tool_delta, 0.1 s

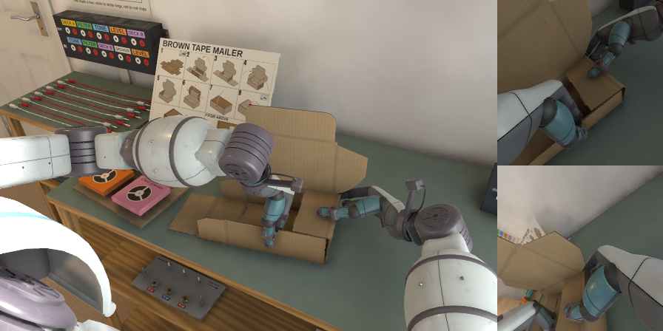R 143 642 703, -94 25 23, 31 30 90, 47, tips 29 13 153, 23 106 154, 9 54 85. L 13 664 643, -12 96 -25, -42 -28 -86, 0, tips 21 -39 152, 26 -57 151, 6 -57 150. Base. Camera 710, -4 59 81, 100 6 0

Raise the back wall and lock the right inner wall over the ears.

R485506506503493499498t492501500i499497500m500500503 L501496509500499500500t503471490i502511495m500500500 B500500500
